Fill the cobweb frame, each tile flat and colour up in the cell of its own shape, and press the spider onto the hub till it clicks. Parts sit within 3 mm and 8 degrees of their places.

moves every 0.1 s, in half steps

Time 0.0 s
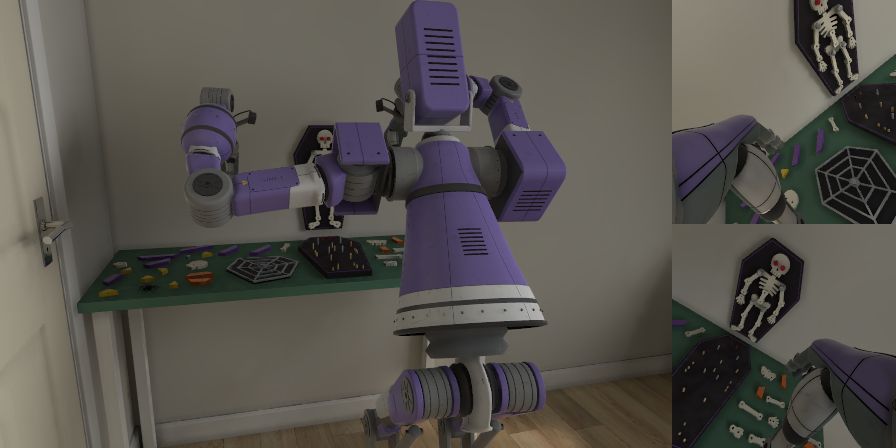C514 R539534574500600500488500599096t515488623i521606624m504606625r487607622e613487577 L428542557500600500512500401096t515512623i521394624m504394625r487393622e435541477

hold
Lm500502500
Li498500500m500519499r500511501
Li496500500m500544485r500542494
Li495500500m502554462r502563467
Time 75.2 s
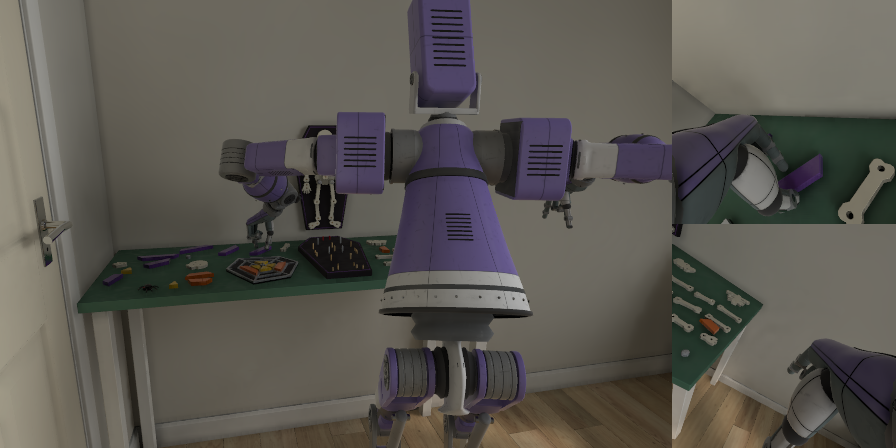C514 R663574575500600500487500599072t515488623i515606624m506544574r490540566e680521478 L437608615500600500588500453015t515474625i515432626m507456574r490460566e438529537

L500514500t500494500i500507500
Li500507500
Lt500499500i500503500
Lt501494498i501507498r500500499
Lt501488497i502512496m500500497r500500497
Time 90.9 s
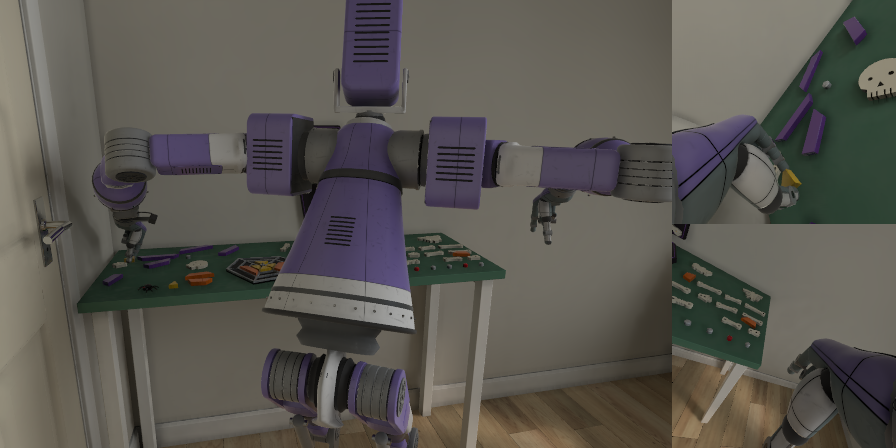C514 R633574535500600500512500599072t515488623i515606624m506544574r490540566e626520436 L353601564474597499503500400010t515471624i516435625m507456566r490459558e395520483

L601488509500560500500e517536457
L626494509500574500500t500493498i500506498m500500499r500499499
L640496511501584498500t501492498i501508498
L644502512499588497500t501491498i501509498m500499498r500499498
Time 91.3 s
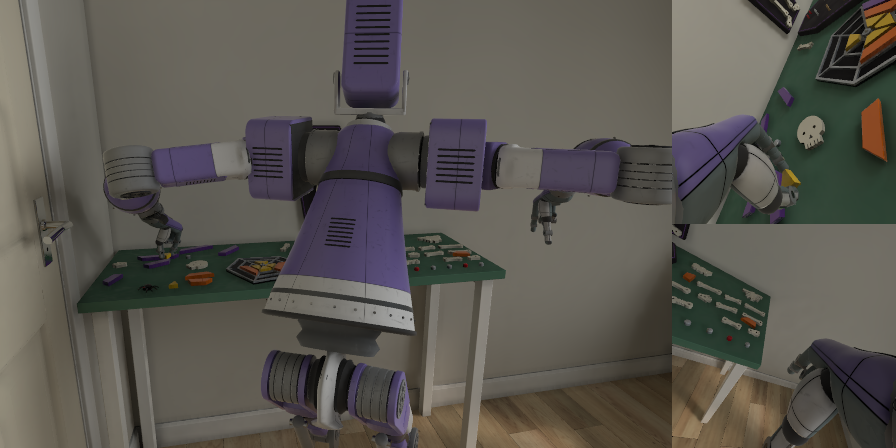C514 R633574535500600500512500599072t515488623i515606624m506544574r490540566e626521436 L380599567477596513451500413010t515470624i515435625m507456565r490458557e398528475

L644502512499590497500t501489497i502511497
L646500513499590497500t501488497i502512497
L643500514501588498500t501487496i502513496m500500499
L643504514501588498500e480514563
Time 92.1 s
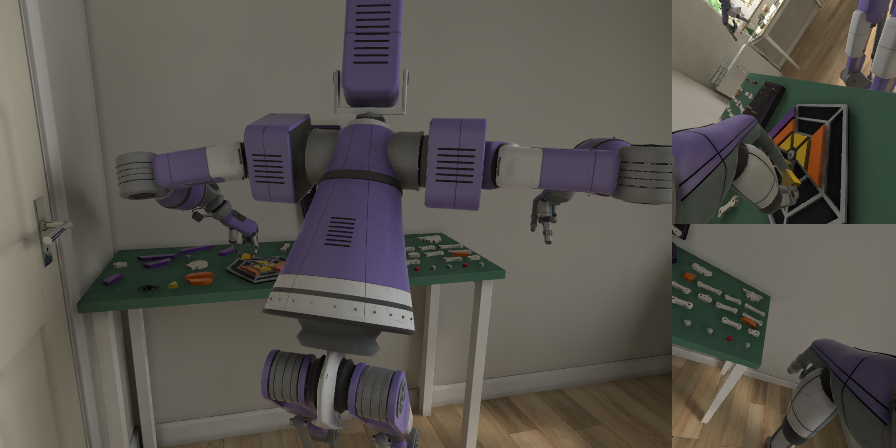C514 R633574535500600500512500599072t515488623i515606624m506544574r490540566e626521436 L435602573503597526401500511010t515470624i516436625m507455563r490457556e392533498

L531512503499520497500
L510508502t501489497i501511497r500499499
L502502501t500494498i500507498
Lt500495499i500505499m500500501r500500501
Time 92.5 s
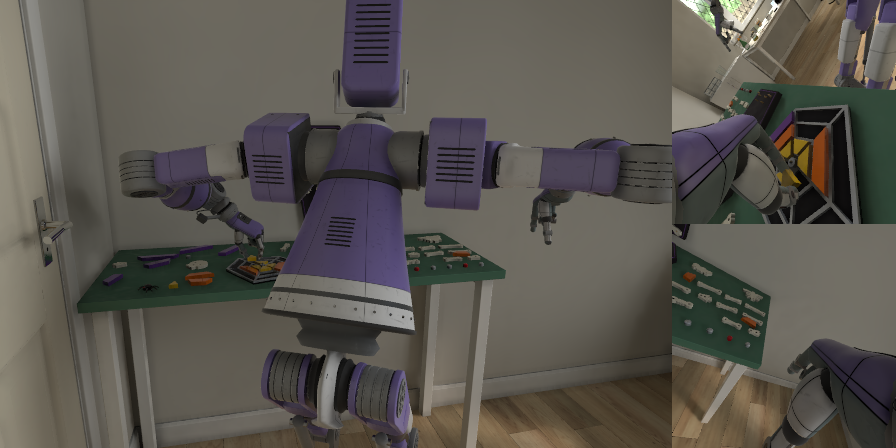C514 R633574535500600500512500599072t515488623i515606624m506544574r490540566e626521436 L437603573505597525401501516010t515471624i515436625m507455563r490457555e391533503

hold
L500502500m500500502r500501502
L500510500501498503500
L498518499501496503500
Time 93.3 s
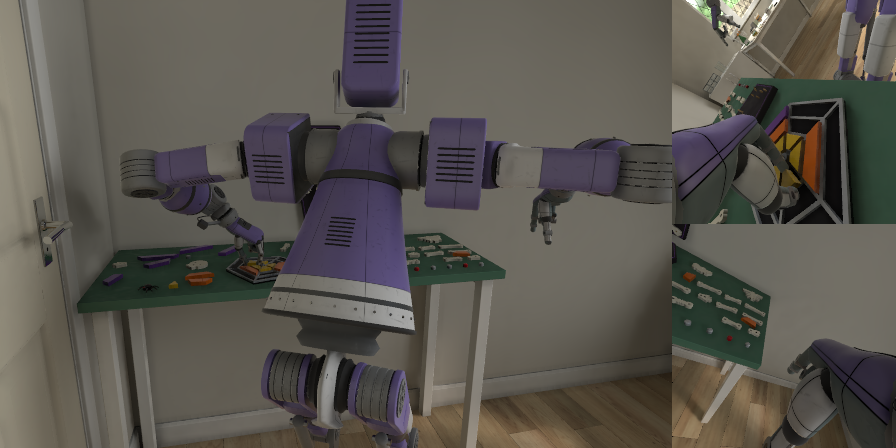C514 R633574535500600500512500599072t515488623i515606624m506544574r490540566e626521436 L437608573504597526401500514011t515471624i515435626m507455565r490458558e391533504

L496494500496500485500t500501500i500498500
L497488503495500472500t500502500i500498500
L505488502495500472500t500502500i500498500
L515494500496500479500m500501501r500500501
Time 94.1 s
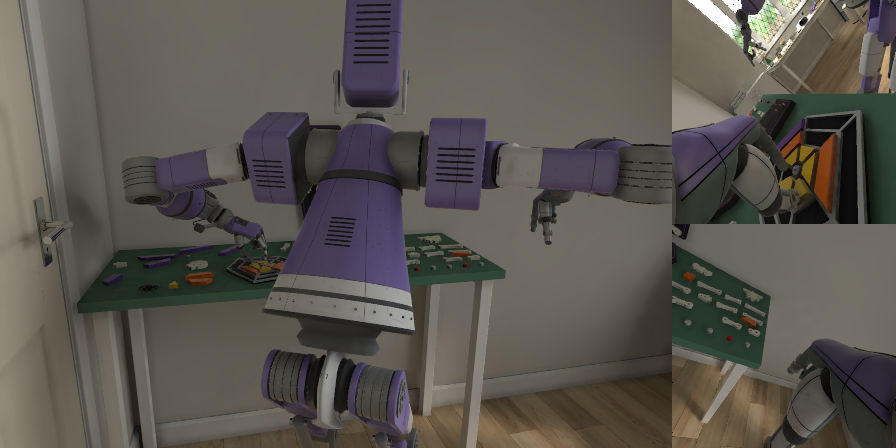C514 R633574535500600500512500599072t515488623i515606624m506544574r490540566e626521436 L440604574523595523403521513015t515474624i515432626m507456571r490459563e392536504

L502478514m499500502r500501503
L503476523
L503484519m500500502
Lm500500502
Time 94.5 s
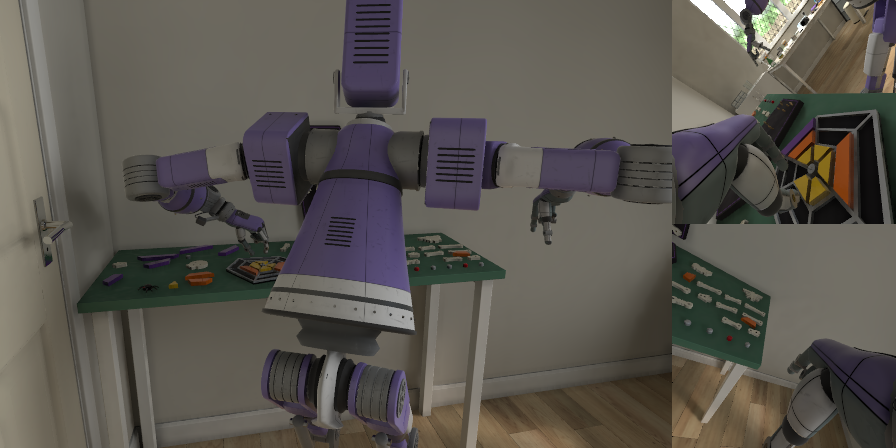C514 R633574535500600500512500599072t515488623i515606624m506544574r490540566e626521436 L441600577523595522403521513015t515474624i515432626m506456572r490460566e392535506

Lm500500502
L500500500
L497500501500498500500t500499500i500502500
L490498502499494502500
L477496503497484501500
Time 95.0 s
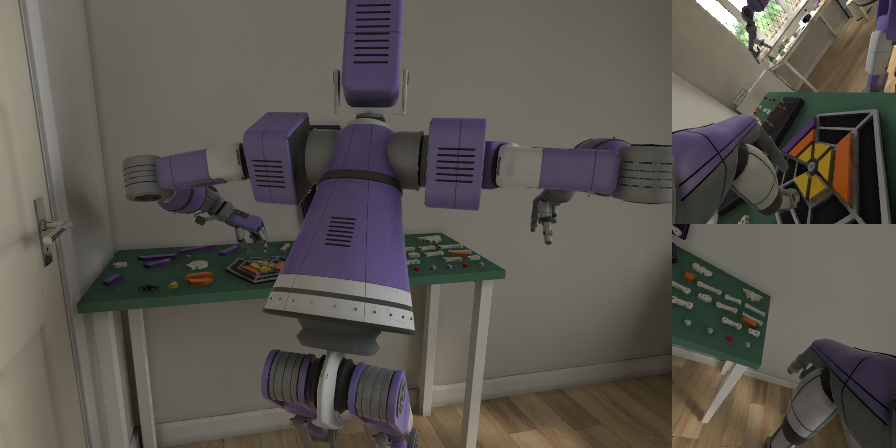C514 R633574535500600500512500599072t515488623i515606624m506544574r490540566e626521436 L440600578522595523403520510014t515473624i515433626m506456574r490460566e392535505

L448496509494464504500
L418496516493446506500
L399498520490432507500
L389500522489426506500e505494454
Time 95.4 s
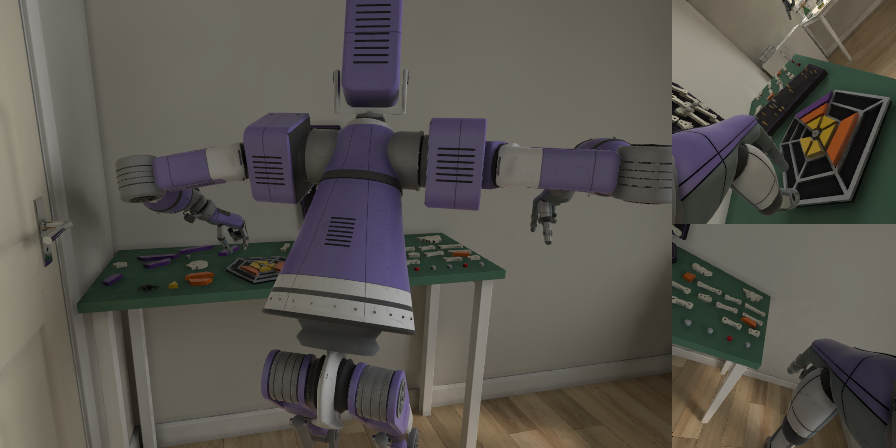C514 R633574535500600500512500599072t515488623i515606624m506544574r490540566e626521436 L421600581509597523406516468013t515473624i515433626m506456574r490460566e392534497

L384500524488422503500
L381500525488422503500
L381498525487422501500
L383500526487422499500
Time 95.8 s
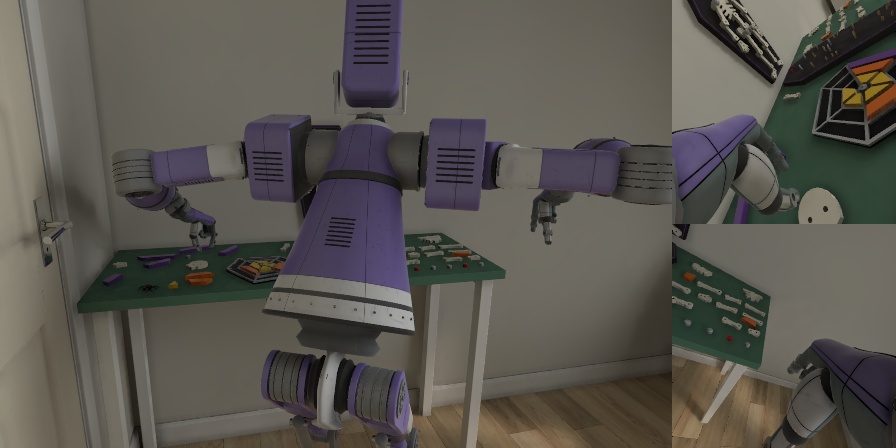C514 R633574535500600500512500599072t515488623i515606624m506544574r490540566e626521436 L395599585497599515439510421013t515473624i515433626m506456574r490460566e392531493

L380500527488420497500
L383500526488422497500
L380502527489424495500
L382504528490424493500
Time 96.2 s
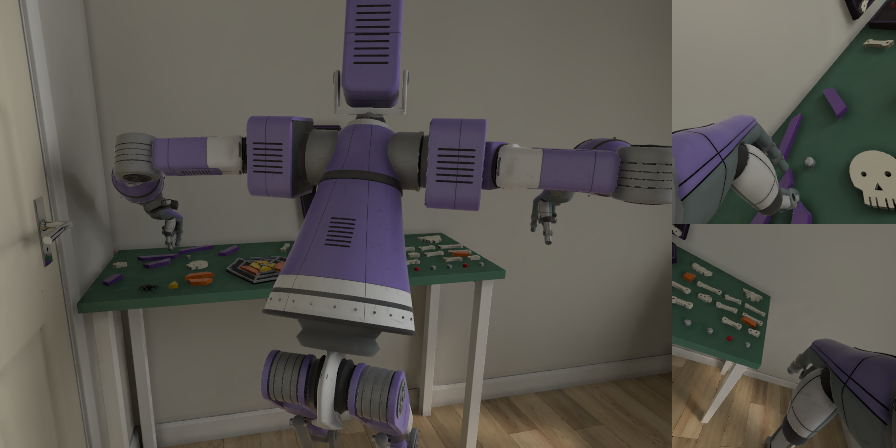C514 R633574535500600500512500599072t515488623i515606624m506544574r490540566e626521436 L370600590497600504491504400013t515473624i515433626m506456574r490460566e391523500

L394510525493430492500
L414514520496442494500
L447514511497466497500
L476512505498484499500
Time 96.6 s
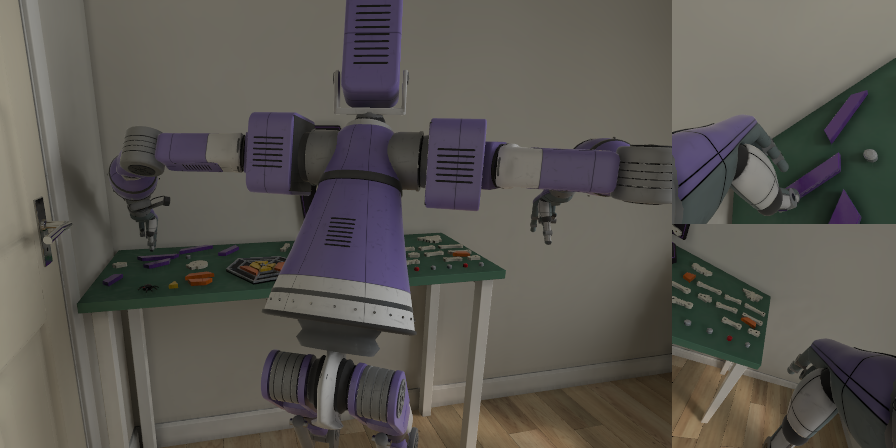C514 R633574535500600500512500599072t515488623i515606624m506544574r490540566e626521436 L355602593501600500525500403013t515473624i515433626m506456574r490460566e390521511

L493506501
hold
hold
hold
hold
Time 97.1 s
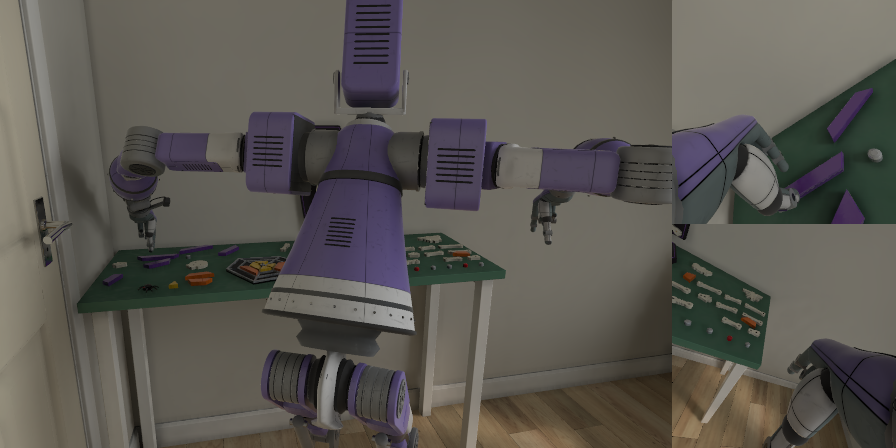C514 R633574535500600500512500599072t515488623i515606624m506544574r490540566e626521436 L354602593500600500528500404013t515473624i515433626m506456574r490460566e391521512

L512508503
L522518505
L522524505499500502500
L514528504
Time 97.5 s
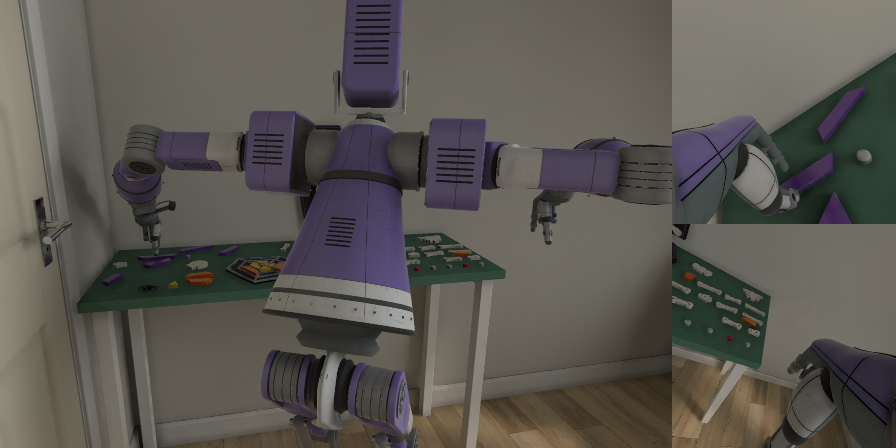C514 R633574535500600500512500599072t515488623i515606624m506544574r490540566e626521436 L358606594500600500528500404013t515473624i515433626m506456574r490460566e391520513

L508528501
L502522501t500498500i500504500
L500512500t500496500i500506500
L500506500t500496500i500507500
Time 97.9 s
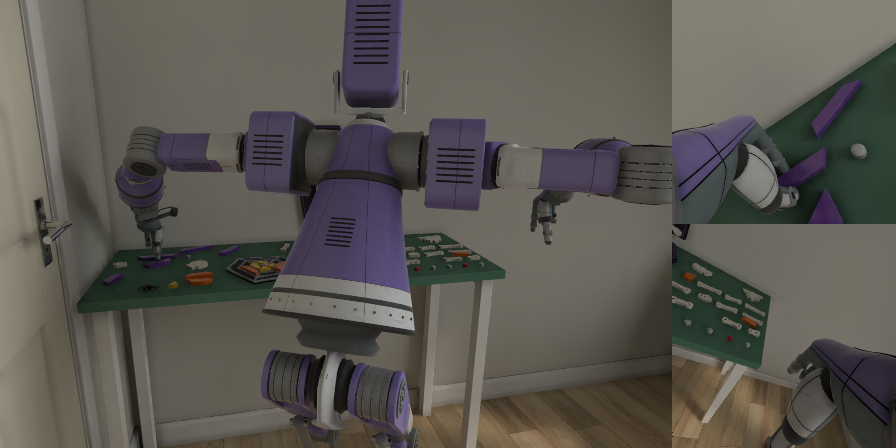C514 R633574535500600500512500599072t515488623i515606624m506544574r490540566e626521436 L358610594500600500528500404009t515470624i515437626m506456574r490460566e391522515

Lt500496500i501507500
Lt500499500i500504499
Lt500494498i501508497m500500499r500500499
Lt501488496i502513495m500500497r500500497
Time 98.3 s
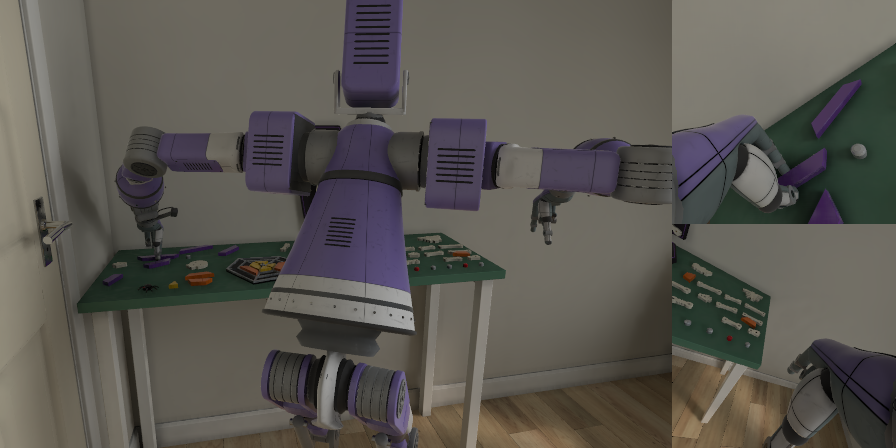C514 R633574535500600500512500599072t515488623i515606624m506544574r490540566e626521436 L358610594500600500528500404007t515470624i515440626m506456573r490460565e391522515

L500494500t501485496i502515495
L500482500t501486496m500500497r500500497
L500470500t501485496m500500497r500500497
L500464500m500500497
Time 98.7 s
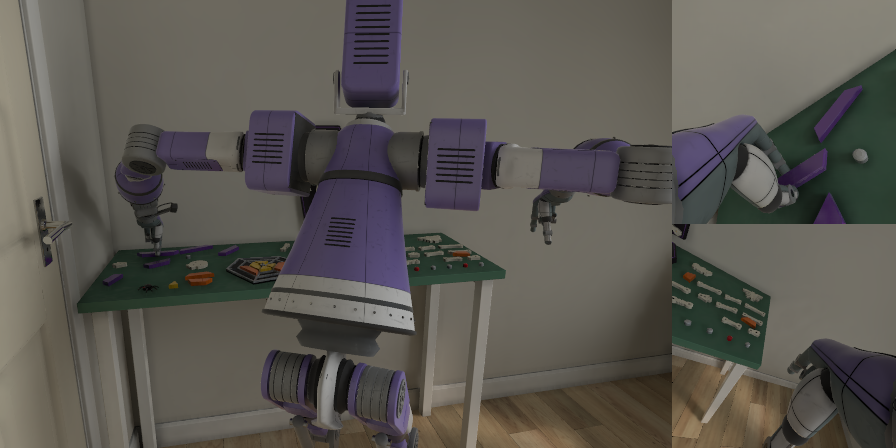C514 R633574535500600500512500599072t515488623i515606624m506544574r490540566e626521436 L358606594500600500528500404006t515469624i516440626m506456569r490460561e391520514

L498474499m500500497r500500497
L500490500
Lm500500497r500499497
L500500500
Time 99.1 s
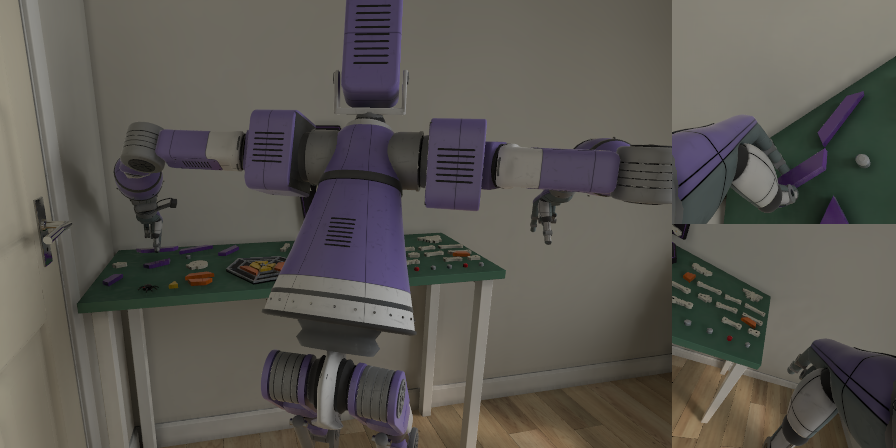C514 R633574535500600500512500599072t515488623i515606624m506544574r490540566e626521436 L358603594500600500528500404006t515469624i516440626m506456566r490459558e391519512

L501498498500502500500t502486496m500500497
L505490498500508500500m500500497r500499499
L511480494500516500500
L523480488500536500500
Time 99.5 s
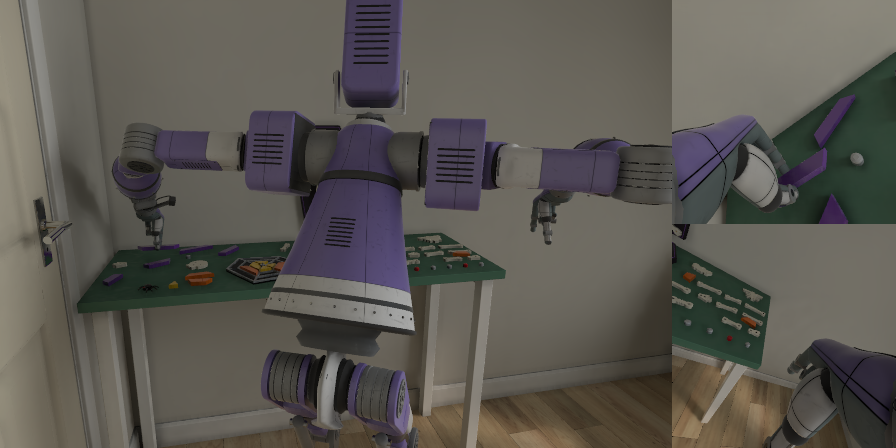C514 R633574535500600500512500599072t515488623i515606624m506544574r490540566e626521436 L360601593499600500519500402006t515469624i516440626m506456563r490458556e391519510

L535486481500558500500m500499499r500499499
L543494478501574498500
L548498476501582498500
L551500475498582499500
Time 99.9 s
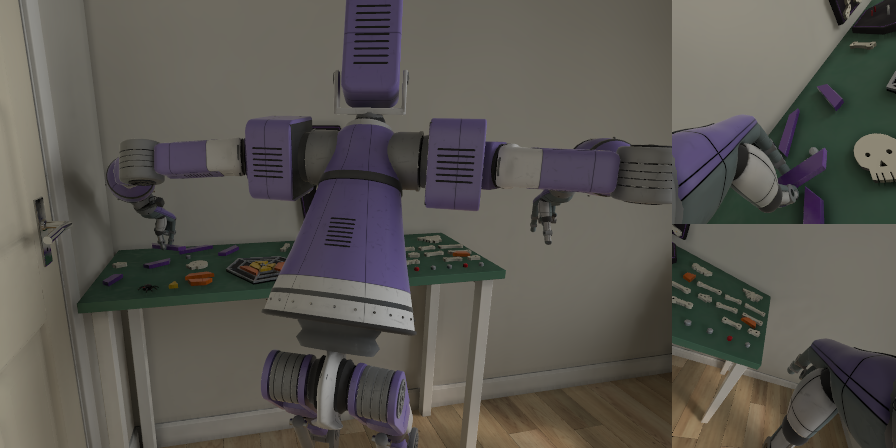C514 R633574535500600500512500599072t515488623i515606624m506544574r490540566e626521436 L369599589500600500466500406007t515469624i516440626m507455562r490457555e391526506

L552500473498584499500
L551500475498584499500
L549500474498584499500
L549500474498582499500e502506534
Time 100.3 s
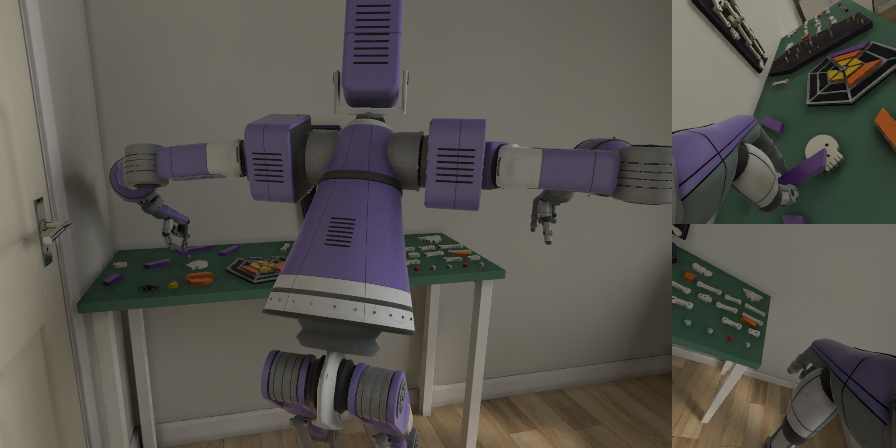C514 R633574535500600500512500599072t515488623i515606624m506544574r490540566e626521436 L379600584499600500422500437007t515469624i516440626m507455562r490457555e391529510

L551500475498582499500
L551500475498584499500
L550500472498584499500
L549500474498582499500
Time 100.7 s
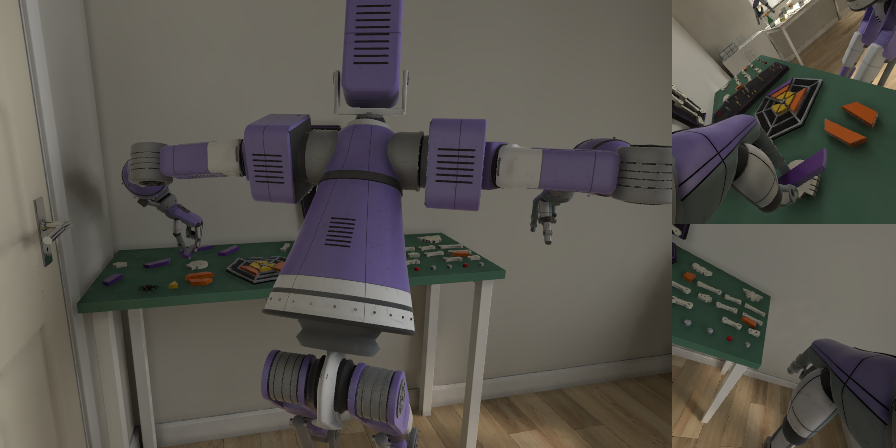C514 R633574535500600500512500599072t515488623i515606624m506544574r490540566e626521436 L391599578500600500400500500007t515469624i516440626m507455562r490457555e391529517

L551500475498584499500
L551500475497584501500
L549500474499582502500
L549500474500580500500
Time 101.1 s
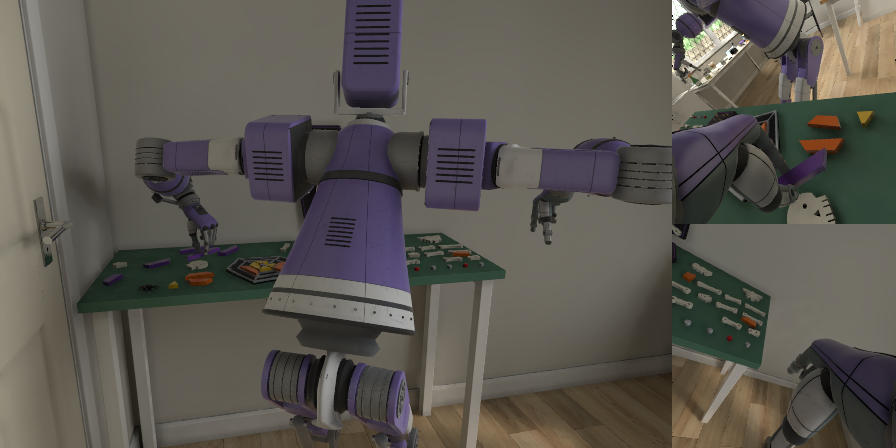C514 R633574535500600500512500599072t515488623i515606624m506544574r490540566e626521436 L401600572499600500419499558007t515469624i516440626m507455562r490457555e392527522

L549500474498580499500e505502513
L549500474498582499500
L551498475500582500500
L550500472499582502500
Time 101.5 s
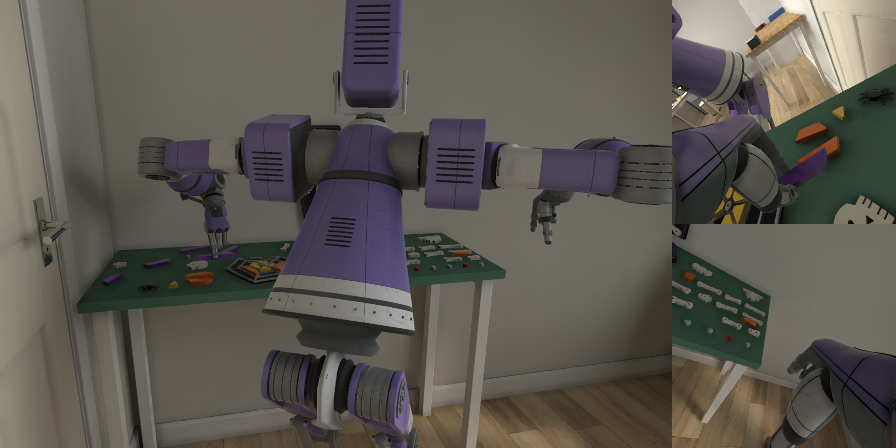C514 R633574535500600500512500599072t515488623i515606624m506544574r490540566e626521436 L412599567499600501467499594007t515469624i516440626m507455562r490457555e392527525

L549500474500580500500
L548500476498578499500
L551500475498582499500
L549502474500580500500
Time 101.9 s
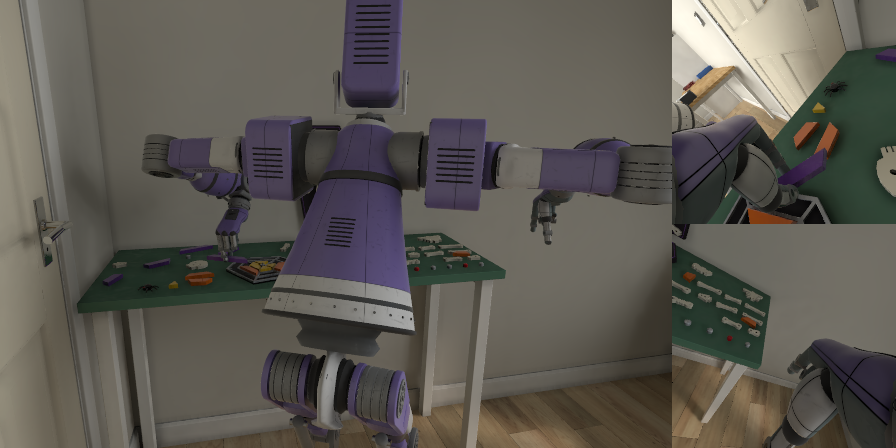C514 R633574535500600500512500599072t515488623i515606624m506544574r490540566e626521436 L422600562499600501520500598007t515469624i516440626m507455562r490457555e393525530

L546504475500578500500
L543510478498570499500
L537514482498556499500
L523514488500536500500
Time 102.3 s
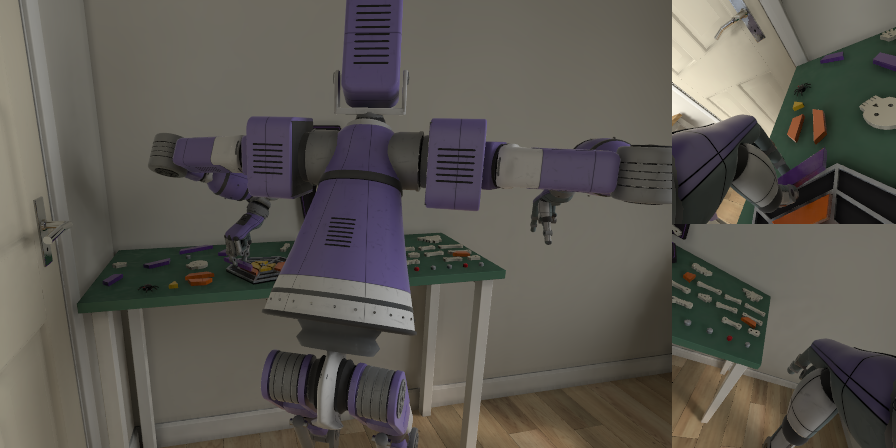C514 R633574535500600500512500599072t515488623i515606624m506544574r490540566e626521436 L431602557500600500568500573007t515469624i516440626m507455562r490457555e396526536

L510512493500518500500
hold
L500502500
hold
hold
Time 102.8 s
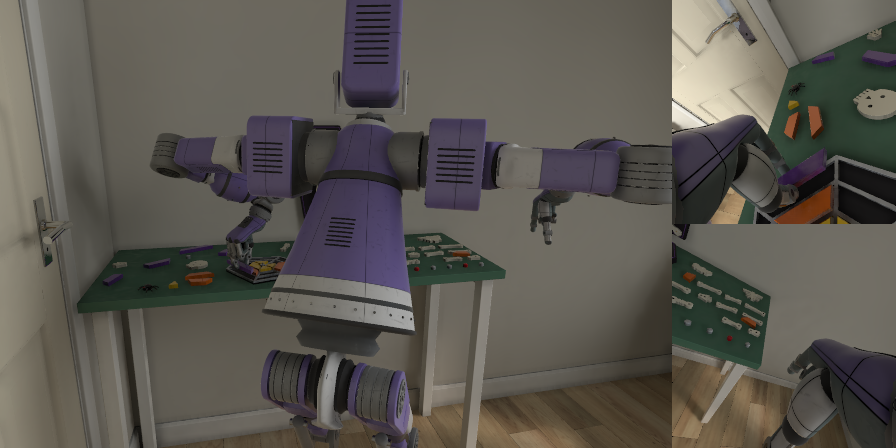C514 R633574535500600500512500599072t515488623i515606624m506544574r490540566e626521436 L432603556500600500571500570007t515469624i516440626m507455562r490457555e396526538

L499508502502500501500
L501518503
L501520503
L500516500t501489497i502511497
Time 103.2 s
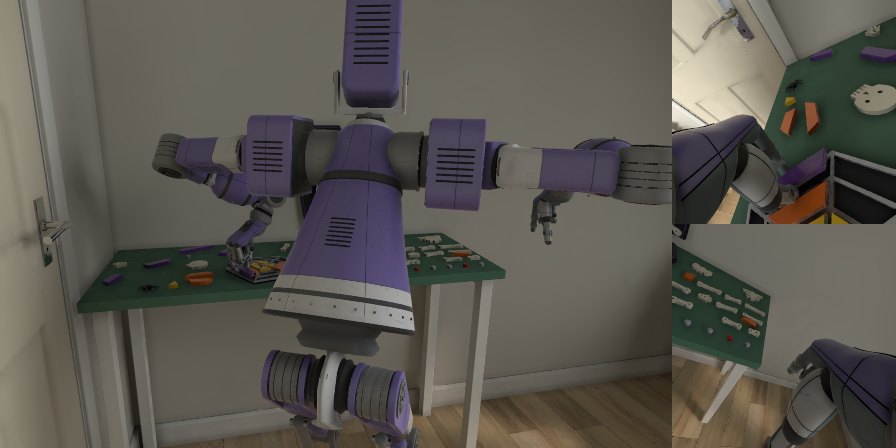C514 R633574535500600500512500599072t515488623i515606624m506544574r490540566e626521436 L432607557499600501571500570007t515469624i516440626m507455562r490457555e397526539

L500510500t500496499i500504499
Lt500501500i500499500
Lt500502500
Lt500503500i500499499
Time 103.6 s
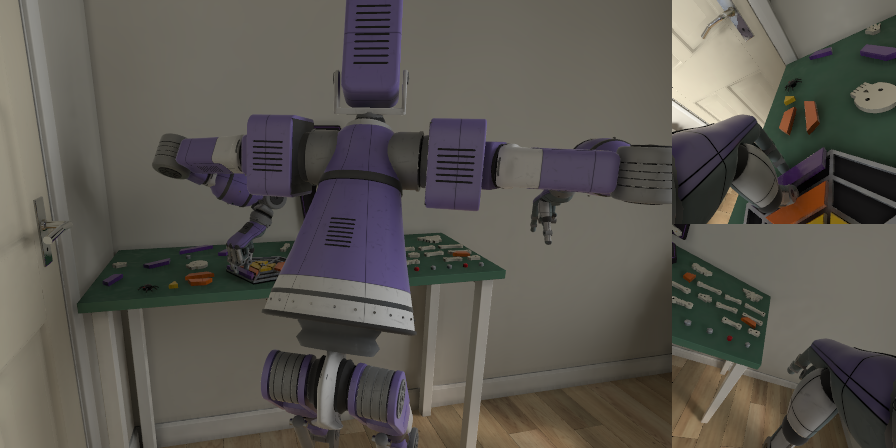C514 R633574535500600500512500599072t515488623i515606624m506544574r490540566e626521436 L432607557499600501571500570008t515469624i515437626m507455562r490457555e397527540

Lt500504500i500499499
hold
Lt500505501
L500500500503502499500t500505501
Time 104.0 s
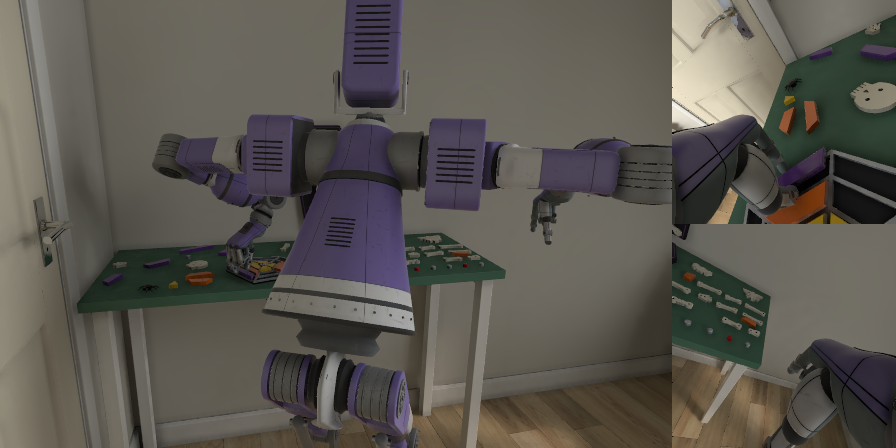C514 R633574535500600500512500599072t515488623i515606624m506544574r490540566e626521436 L432607557499600501571500570009t515470624i515436625m507455562r490457555e397527540

L500494500507502494500t500506501
L500488500509500489500t500506501
L505492504509500491500t500506501
L511498509t500502500i500499500m500500502r500501502
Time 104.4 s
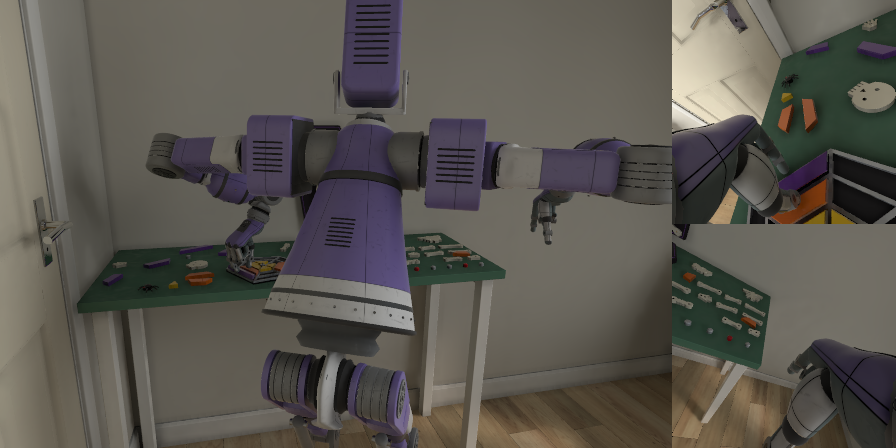C514 R633574534500600500512500599072t515488623i515606624m506544574r490540566e626521436 L432606557505600507571492570015t515475624i515436625m507455562r490457555e395526535

L514500513t500496500m500501505r500501505
L511498509m500501504r500501505
L505492502m500501507r500501506
L504484495m500500504r500501505
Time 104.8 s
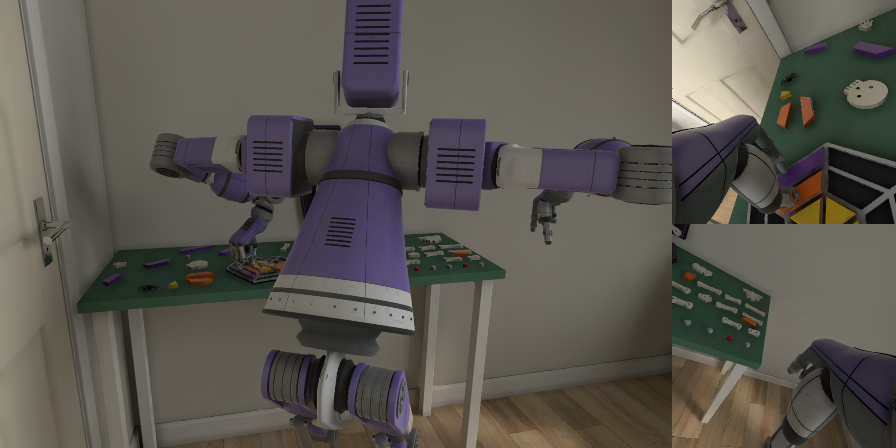C514 R633574535500600500512500599072t515488623i515606624m506544574r490540566e626521436 L435605559505600507571491570011t515471624i515435625m507456569r490459562e396526538

L510478487i500501500m500499504r500501504
L517476481m500500502
L514484489m500500502r500500501
L504494495m500500502r500500501
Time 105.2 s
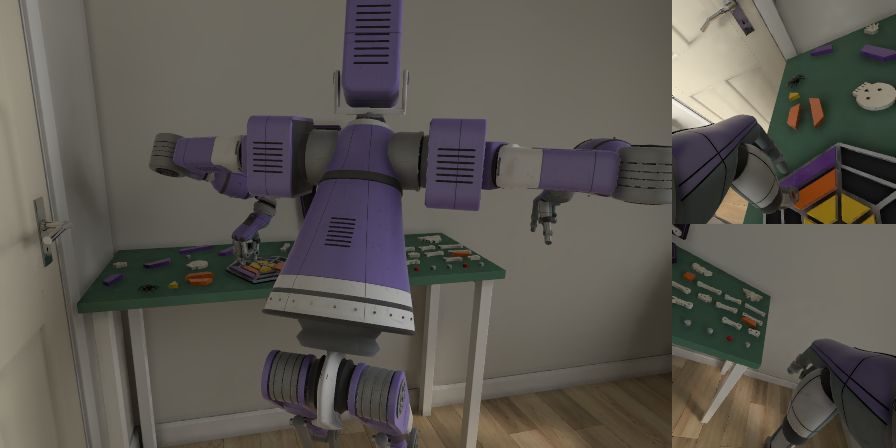C514 R633574535500600500512500599072t515488623i515606624m506544574r490540566e626521436 L437601556505600508571491570010t515471625i515436625m507456572r490460565e396526537

hold
Lm499500502
L498500499500498500500t500502500i500497500
L493498497500494500500t500504500i500495500
L482494492497484501500
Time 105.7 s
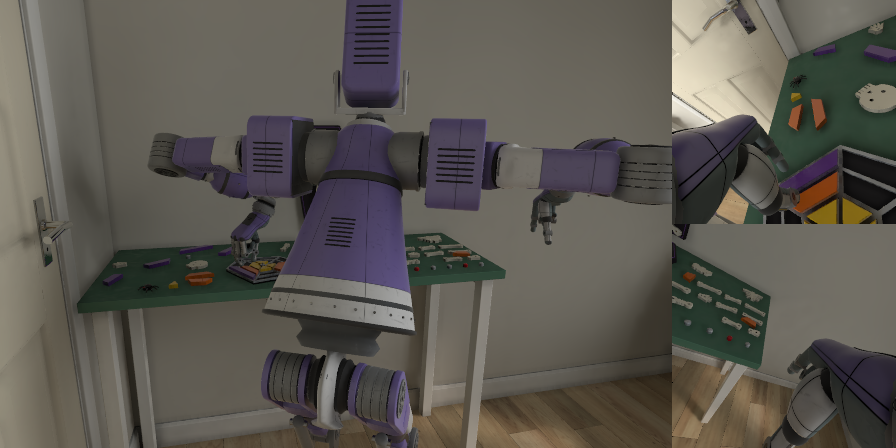C514 R633574535500600500512500599072t515488623i515606624m506544574r490540566e626521436 L436600556505600507569491572015t515474625i516433625m506456574r490460566e395525536

L454494481497466501500
Re501500498 L425496471497448501500e473502404
Re500498500 L407500462495434502500e477498391
L399502457493426501500e488490396
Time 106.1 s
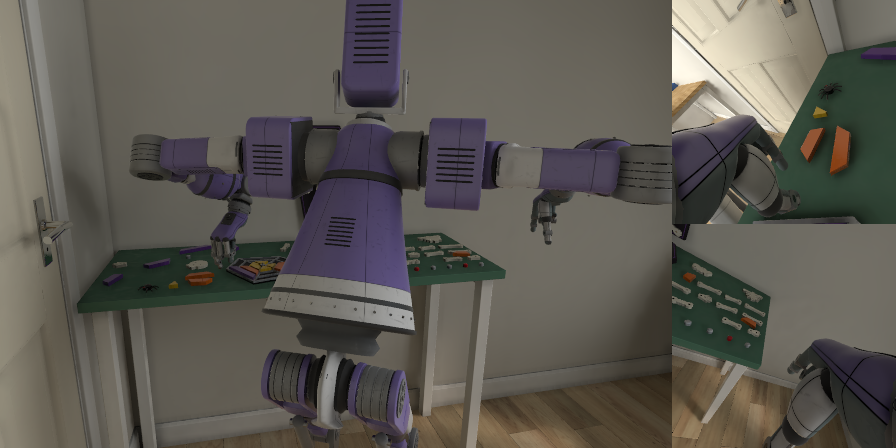C514 R633574535500600500512500599072t515488623i515606624m506544574r490540566e626521436 L420600549501600505534495594017t515475625i516431625m506456574r490460566e391525518

L394502457493426501500e494474412
L395502459493428501500
L407508462496436500500
L424512470496446500500
